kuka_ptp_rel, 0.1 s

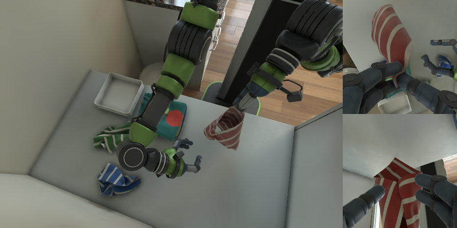R joints 4 41 41 57 -99 131, 590 -118 197, -61 36 -71, -47 -88 -5, 38, tips 0 -28 145, 12 27 147, -12 27 147. L joints -41 6 134 -19 -86 -158, 449 -47 362, 24 -17 -96, 94 -21 27, 0, tips 0 2 140, 12 -6 144, -12 -4 144. Torso joints 768. Base. Camera 709 -109 831, -32 -20 -93, -43 90 -5

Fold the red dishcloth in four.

R: GRIP(38.2)
